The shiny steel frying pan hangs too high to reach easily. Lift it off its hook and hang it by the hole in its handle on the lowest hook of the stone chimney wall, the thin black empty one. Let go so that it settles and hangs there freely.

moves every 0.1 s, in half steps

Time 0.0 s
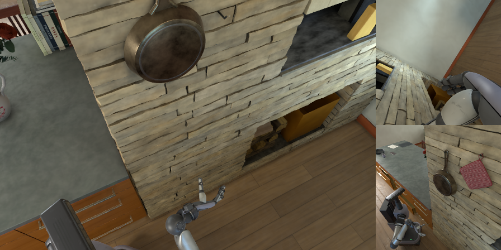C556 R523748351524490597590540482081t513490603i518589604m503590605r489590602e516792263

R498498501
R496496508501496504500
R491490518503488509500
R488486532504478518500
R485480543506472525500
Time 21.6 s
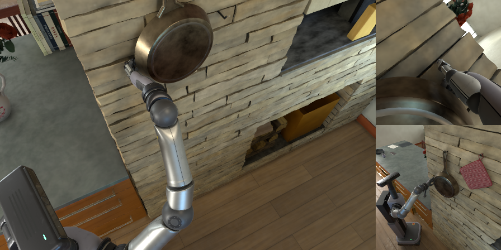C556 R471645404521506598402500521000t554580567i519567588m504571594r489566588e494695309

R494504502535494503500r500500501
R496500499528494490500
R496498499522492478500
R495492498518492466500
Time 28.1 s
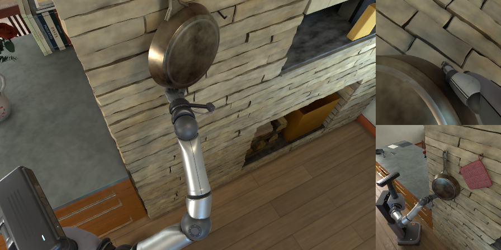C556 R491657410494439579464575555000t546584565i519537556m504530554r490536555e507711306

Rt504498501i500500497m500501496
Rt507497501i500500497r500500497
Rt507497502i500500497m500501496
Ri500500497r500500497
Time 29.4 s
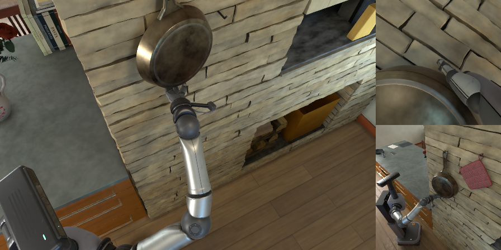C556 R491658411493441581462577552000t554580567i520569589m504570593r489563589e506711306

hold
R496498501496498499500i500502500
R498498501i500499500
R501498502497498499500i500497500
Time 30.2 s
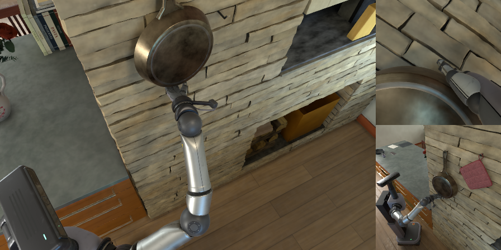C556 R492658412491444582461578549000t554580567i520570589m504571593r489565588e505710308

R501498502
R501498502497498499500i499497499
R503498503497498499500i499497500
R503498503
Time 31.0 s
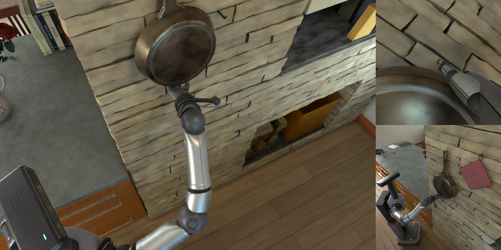C556 R493658414488446583462580547000t554580567i519566588m504571593r489565588e504710310

hold
Ri501500500
hold
hold
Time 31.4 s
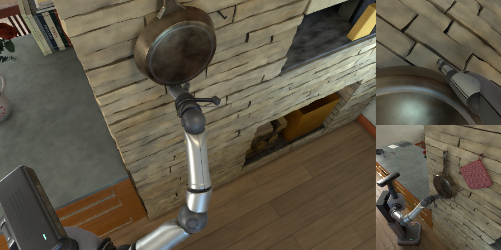C556 R493658414488446583462580547000t554580567i519567588m504571593r489566588e504710310

hold
Ri500501500
hold
R497498497i499501500
hold
Rr499500501
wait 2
R497498499500502500500i500499500m500488494
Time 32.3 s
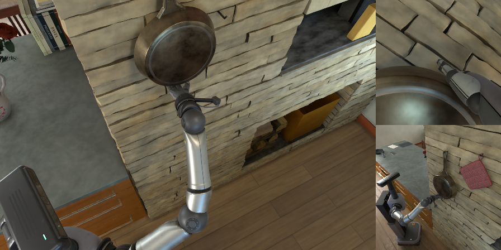C556 R493658414488446583462580547000t554580567i519568588m504570593r488566589e504710310

R497498499504504499500r501500499
R497498499506506498500m500488493
R497500497506506500500m500490492
R497500499506508500500m500491491
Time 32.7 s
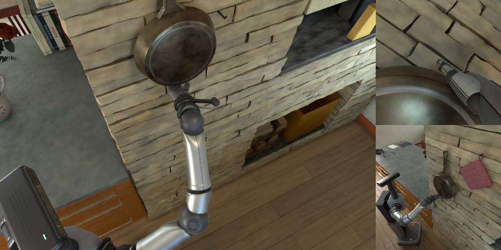C556 R494658414490444582464579550000t554580567i519567588m504555583r489566588e505710309

R497500499506508500500i500495496m500498498r500495496
R497500499506508498500t499501499i500494496m500498498r500494496
R497500497506508498500t498501499i500493496m500497497r500494496
R497500499508508497500i500494497r500494497
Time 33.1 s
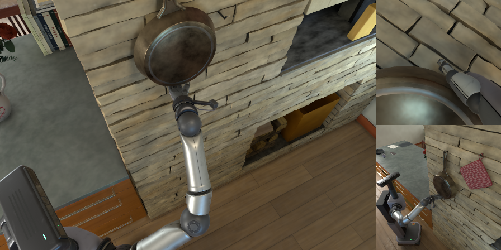C556 R494658414493442581466578553000t553581567i519562584m504552580r489560585e505711308

R497500499508508499500t497501500i500494496m500496495r500494496
R496500499508508499500t496502499i500494496m500497496r500494496
R497498499506508500500t495502499i500495496m500497496r500495497
R497498497506508500500m500498496r500497498
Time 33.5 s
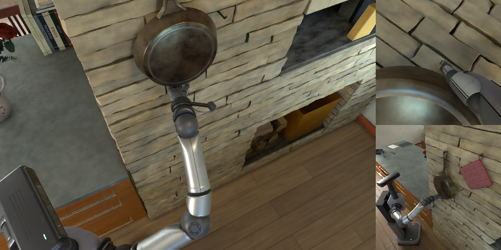C556 R494658414497438578469575558000t548583566i519555579m504547574r489553580e506711307

R497498497506508500500i500496497m500498496r500497497
Rt498501500i500497497m500498496r501497497
Ri500497497m500498496
Ri500497497m500498496r500497497
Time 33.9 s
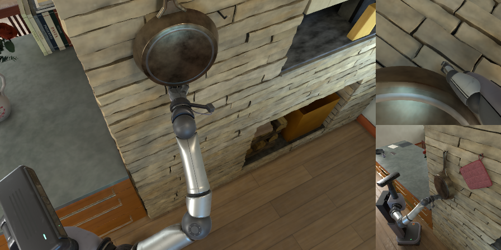C556 R494658414499436577471574561000t546584566i519551576m504546570r490550577e506711305

Ri500497497m500498496
Ri500497497m500499496r500497497
Ri500497497m500499496r500498497
Ri500498497m500499496r500498497
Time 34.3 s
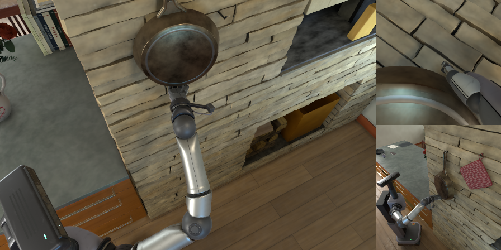C556 R494659414499436577471574561000t545584566i519548572m504545565r490547573e506711305

Ri500498497r500498497
Ri500498497m500499497r500498497
R496492495i500498497m500499497r500498497
Ri500498497m500499497r500498497
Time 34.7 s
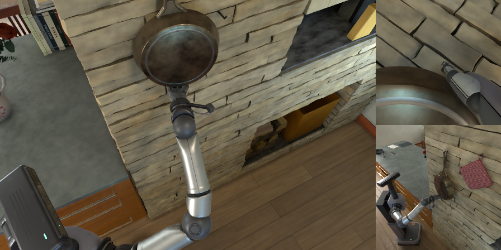C556 R494659414499436577471574561000t545584566i519546569m504545563r490545570e507711305

Ri500498497m500499497r500498497
Ri500498497m500500497r500498497
R494492496i500499497m500500497r500499497
Ri500499497m500500497r500499497
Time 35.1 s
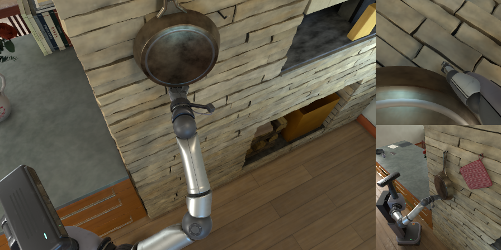C556 R494659414499436577472574561000t545584566i519544565m504544562r490544567e507711305

Ri500499497m500500497r500499497
R494492496500502500500i500499497m500500497r500499497
R496492495499504503500i500499497m500500497r500499497
R497492492499508503500i500499497m500500497r500499497
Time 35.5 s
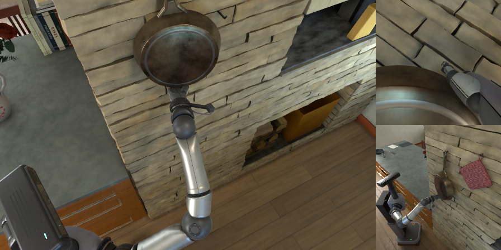C556 R494658414500436577472574561000t545584566i519543563m504544561r490544564e506710305

R497492492499508503500i500499497m500500497r500499497
R499492492499510503500i500499497m500500497r500499497
R499492492498510505500i500499497m500500497r500499497
R499492492498510505500m500500497
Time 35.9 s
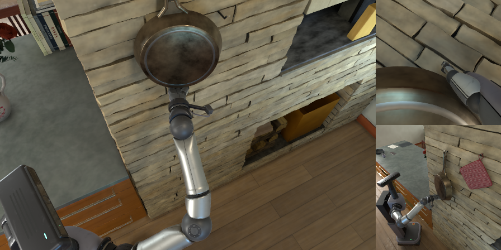C556 R495658413504437577474574562000t545584566i519542561m504543560r490544561e506709304

R497492492498510505500i500500497m500500497r500499497
R497492492498510505500i500500497m500500497
R497492492498510505500m500500497
R498492494498510505500i500500497m500500497r500500497
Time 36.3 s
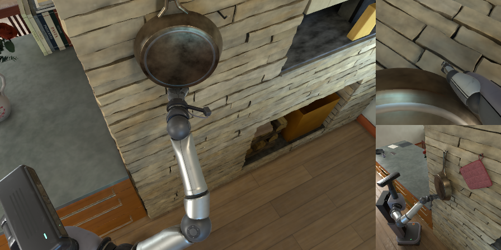C556 R495658412510438578476575562000t545584566i519541560m504541559r489544559e506708303

R498492494499510504500i500500497m500500497
R498492494499510504500m500500497
R497492492498510505500i500500497m500500497r500500498
Rm500500497r500500498
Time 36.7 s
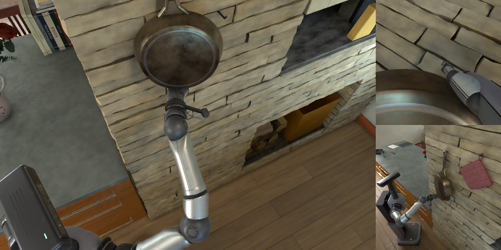C556 R496658412515439578478575562000t545584566i519540560m504540558r489544557e505706303

Ri500500497m500500497r500500498
Rm500500497r500500498
R497494497501502502500i500500497m500500497r500500498
Rr500500498
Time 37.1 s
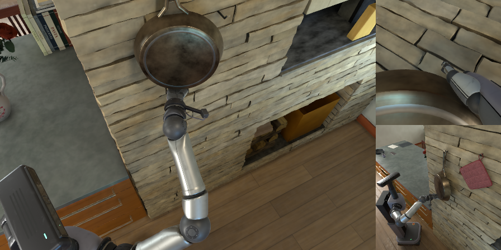C556 R496658412516440578479575562000t545584566i519540559m504540557r489544557e505706302

Ri500500497m500500497r500500498
Rr500500498
R497492497501498502500i500500497m500500497
R495490498501494502500r500500498
R494488496499490503500i500500497m500501497
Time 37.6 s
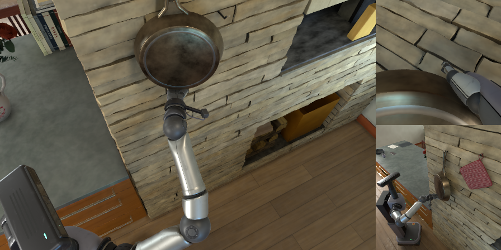C556 R496658412515440578478575562000t545584566i518539558m504539556r489544556e505706302

R494486496499488503500m500501497r500500498
R494484494499486503500i501500497
R494484494499486503500m500501497
R494486496499486503500i500500497r500500498
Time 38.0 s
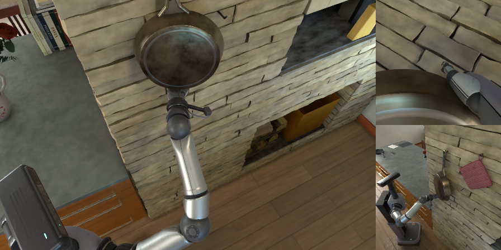C556 R496657412510440580474576560000t545584566i519538557m504538555r489543555e505707303

R494486496499486503500i500500497m500501497
R494486496499486503500i500500497
R493482498499486503500i500500497m500501497r500500498
R495484498499488503500i500500497
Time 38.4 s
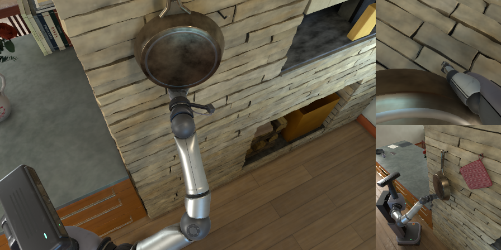C556 R495656412504441581469576557000t545584566i519537555m504538554r489543555e505708304

Ri500500497m500501497r500500498
Rt503498501i500501497m500501497r500501497
Rt505497501m500501497
Rt507497501i501501496m500501497
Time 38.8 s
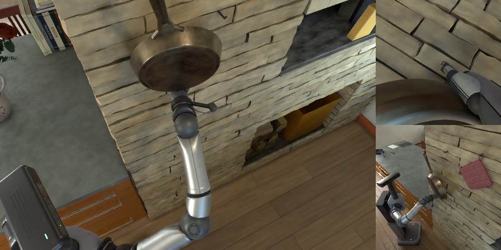C556 R496655412502440580466575557000t546584566i518536554m504538552r489543554e505708305

R494494496494500500500t507497501
Rm501501497r500500497
Rm501501497
R493494498490500501500
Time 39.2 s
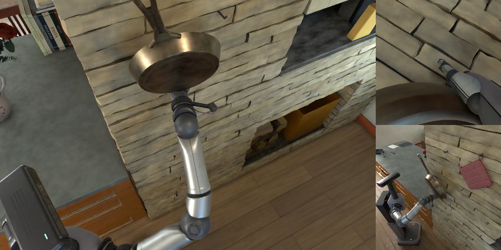C556 R496655412502439580466574558000t553581566i519534555m504537551r490542553e505709305

Rm500501497
Rr500500497
Ri500502495m500502496
R495494498492500501500
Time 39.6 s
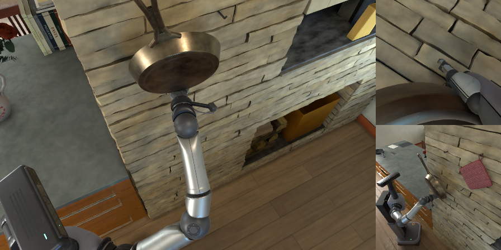C556 R495655411502440580466575557000t554581566i519534555m504536551r490541552e505708305

hold
Rm500502496
hold
R493492498492500501500
R495494498
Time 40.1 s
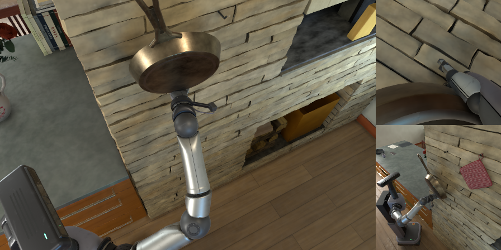C556 R495655412502441580466575556000t554581566i518534554m504536550r490541552e505708305

R496498499489500499500
R498502501
R501510502487498498500r500500497
R503516503487498498500
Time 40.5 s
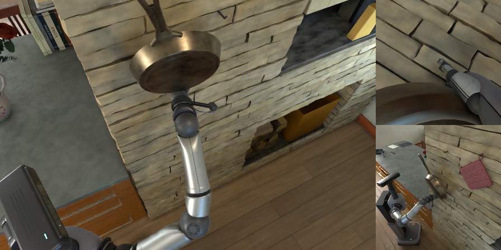C556 R496656412502442582466576555000t554581566i518534554m504536550r490541552e505708306

R506522504485496499500
R508528506484496497500
R511532507482496498500
R511536509482496498500m500502496
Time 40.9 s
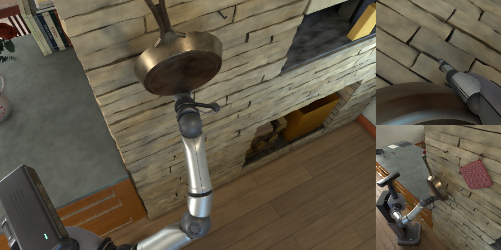C556 R498661413499446584466579550000t554581566i518534554m504536550r490541551e506710306

R511536509482494498500
R510536509482494498500
R509538508482494496500
R509538508482496496500
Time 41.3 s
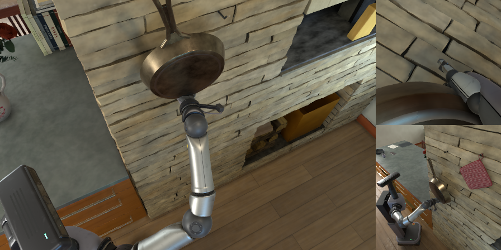C556 R500667415497451587466582545000t554581566i518534554m504536550r490541551e507712307

R511540507482496496500
R511540509482496498500
R511542509482496498500
R511544509484496497500
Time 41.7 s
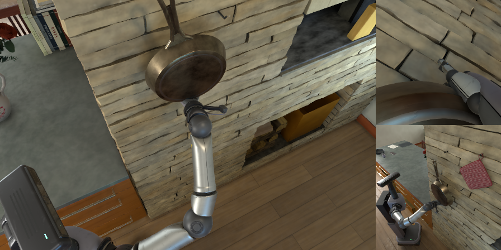C556 R502674417494457590466586539000t554581566i518534554m504536550r490541551e507714307

R511548509484496497500i501502495
R511548509484496497500
R511550509485496499500
R510550509485496499500
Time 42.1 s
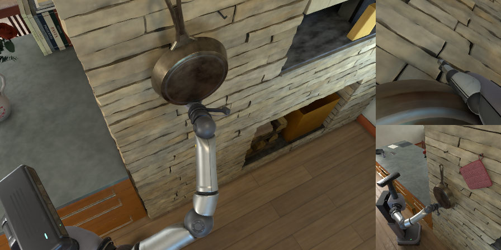C556 R505684419491463592467589532000t554581566i519534553m504536549r490540551e508717308

R510548509485496499500r500500497
R511548509486496496500
R511542507486496496500
R511540507487498498500i500502496
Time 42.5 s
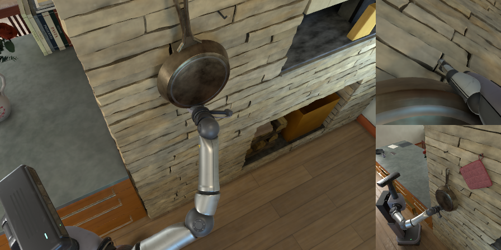C556 R508692421488468594467591526000t554581566i519534552m504536549r490540550e509719309

R510536505487498500500m500502497r500501497
R506534504488498502500
R506532504489500504500m500502497r500501497
R506528504489500504500m500502497
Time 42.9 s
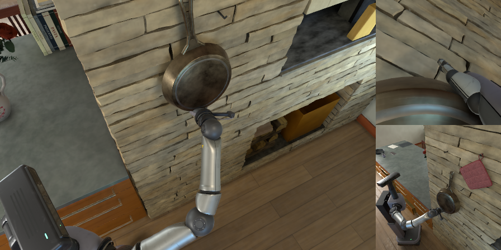C556 R510699422488473595466591522000t554581566i519534552m504535548r490539549e509721310

R506526504489500504500
R505526502487500505500m500502497r500501497
R503520501489500504500
R503516501488500502500
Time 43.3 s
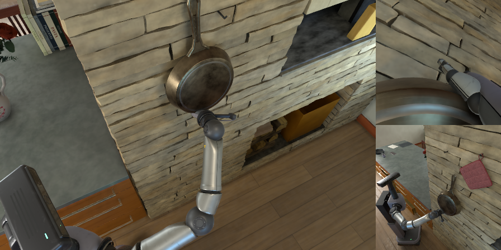C556 R512704423489477597463591518000t554581566i519534552m504535548r490539548e509722311

R500510500490500501500i500502496m500502497r499501497
R498506501
hold
R495498498r500501497
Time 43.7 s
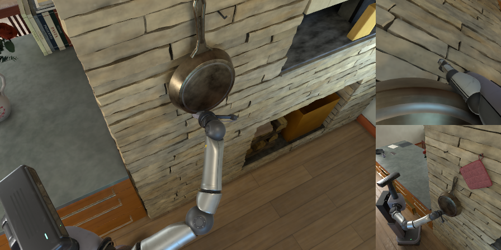C556 R512706424489479597462591516000t553581566i519534552m504535547r489538547e509723311

hold
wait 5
R492494496
hold
hold
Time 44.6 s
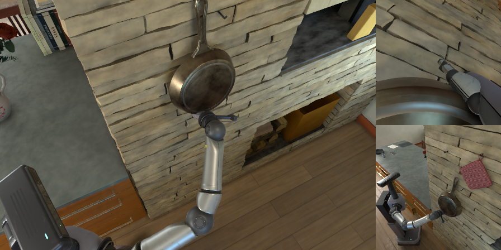C556 R512707424489479597461591516000t553581566i519534552m504534547r490538546e509723311

R493494498
R493494498495500498500
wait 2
R496494495
R498494494499502498500
R504494492501504497500
R507494489503506497500
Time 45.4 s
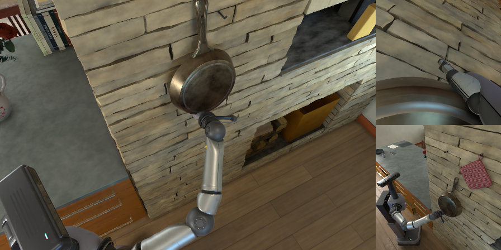C556 R513707423489478597461591516000t553581566i519534552m504534547r490538546e509724310

R511494488505506496500
R513494487505506496500
R513496487505506496500r500501497
R511494488505506496500
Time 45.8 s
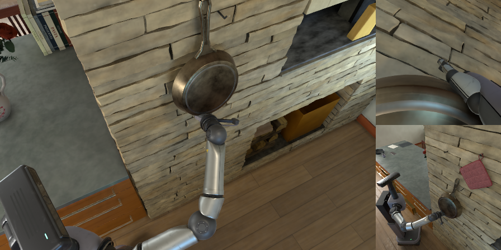C556 R516707422493473596463590522000t554581566i519534551m504534547r490538546e511725307

R509496489505504496500
R506494492503504497500
R502494493501502497500
hold
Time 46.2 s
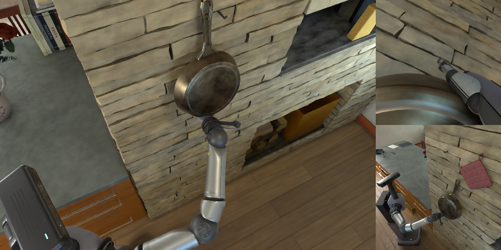C556 R518707421495470595464589526000t554581566i519534551m504534547r490537545e512726305

hold
hold
R495492498499500498500
hold
R497492499504502499500
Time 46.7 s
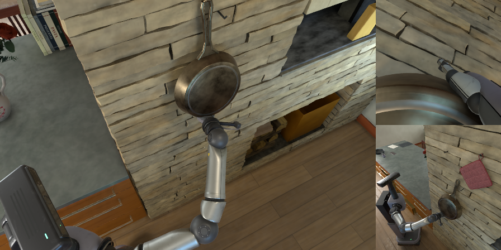C556 R518707421495469595464589528000t554581566i519535551m504534547r490537545e512726305

R497492499504502499500
R499492498506504498500
R499492498508504497500
R501492497510504499500
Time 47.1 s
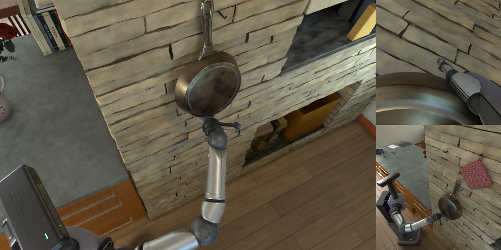C556 R519707421496466594464588531000t554581566i519535551m504534547r490537545e513727304

R501492497510504499500
R503492497510504499500
R503492497510504499500
R501492497510504499500r500501498
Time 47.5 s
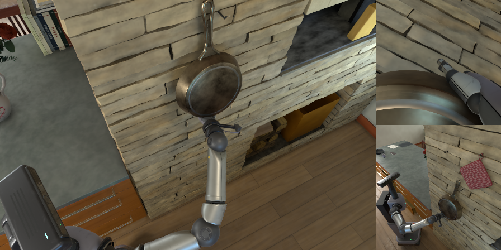C556 R520707421498459591465586538000t554581566i519535550m504535547r490537545e514729303

R501492497510504499500
R501490497510504499500r500501498
R501490497508504499500i500501497r500501498
R501490497508504499500m500502498r500501498
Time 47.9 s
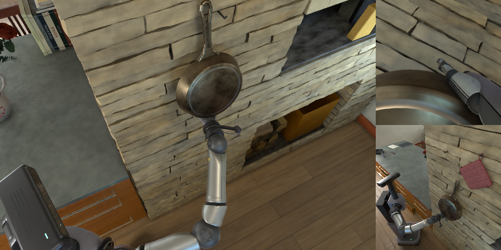C556 R521706421500453588466583544000t555580566i519536550m504535546r490536544e514731302

R501492497508504499500r500501498
R501492497510504499500
R501492497510504499500r500501498
R501492497510504499500i500501498
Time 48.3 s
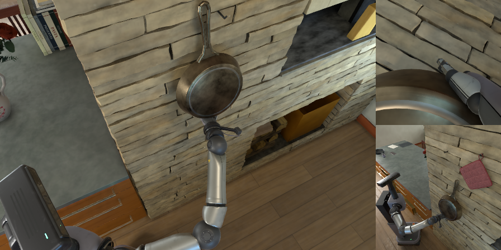C556 R522706421502448585467580550000t555580566i519536549m504535546r490536543e514732302

R501492497510504499500
R501490497510504499500
R501492497510504499500
R501492497508504499500
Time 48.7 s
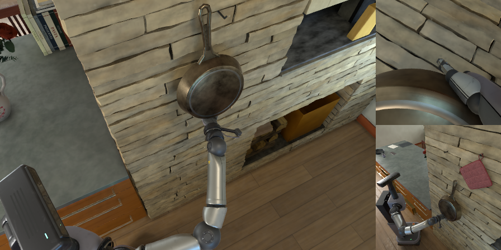C556 R523706421504443582469577555000t555580566i519536549m504535546r490536543e515734301

R501492497508504499500
R499492498506502500500r500501498
R499492496504502501500
Rr499502498
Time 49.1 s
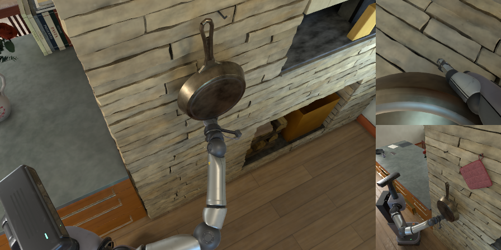C556 R524706420505439579470574560000t555580566i519536549m504535546r490536542e515735301

hold
Rr500502498
hold
R496494499494500500500r500501498
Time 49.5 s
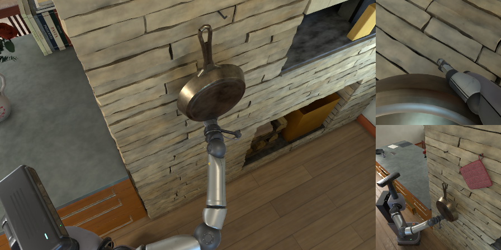C556 R524705420505438578470573561000t555580566i519536549m504535545r490536541e515736301

hold
hold
hold
R500494500
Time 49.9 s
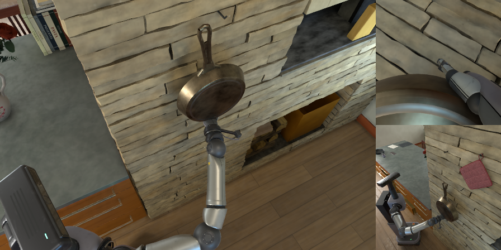C556 R524706420505438578470574560000t555580566i519536549m504535545r489536541e515735301

R504496501494502500500
R510498503r500502498
R514498504492504501500
R521502506490504501500
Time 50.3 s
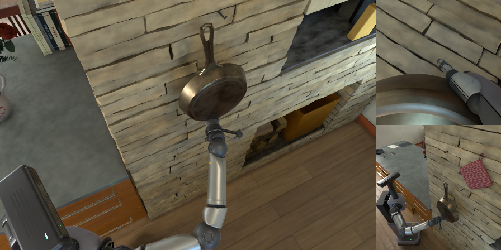C556 R526707421507439579471575560000t555580566i519536549m504535545r489536541e515736302

R525504506490506501500
R528506507490506501500
R530506509490506501500m500502499
R530506509490506501500
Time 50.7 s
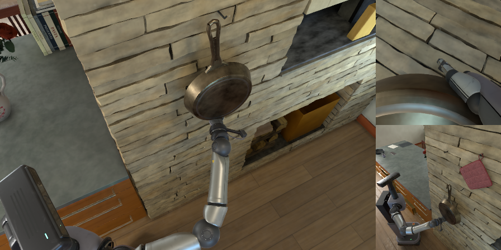C556 R532709423509442581472577558000t555580566i519536549m504536545r489536541e514735304

R530506507490506501500
R530506507490508501500
R530506507490508501500
R530506507490508501500
